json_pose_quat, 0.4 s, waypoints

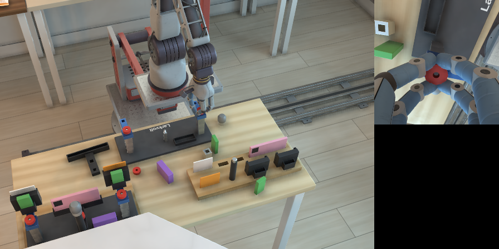R 630 23 138, 0 0 -100, -96 -28 0, 0, tips 19 -7 145, 18 7 146, -18 8 146, -18 -7 145. Base. Camera 1684 -419 1311, -63 23 -74, 35 94 0
{"arm": {"position": [0.630, 0.023, 0.138], "rotation": [0.001, 0.800, -0.600, -0.001], "gripper": 0.000, "thumb": [0.019, -0.007, 0.145], "index": [0.018, 0.007, 0.146], "middle": [-0.018, 0.008, 0.146], "ring": [-0.018, -0.007, 0.145]}, "base": [0.000, 0.000, 0.000]}

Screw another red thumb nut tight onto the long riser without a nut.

{"arm": {"position": [0.631, 0.024, 0.139], "rotation": [0.001, 0.822, -0.569, -0.001], "gripper": 0.020, "thumb": [0.018, -0.019, 0.147], "index": [0.018, 0.018, 0.147], "middle": [-0.018, 0.018, 0.147], "ring": [-0.018, -0.018, 0.147]}}
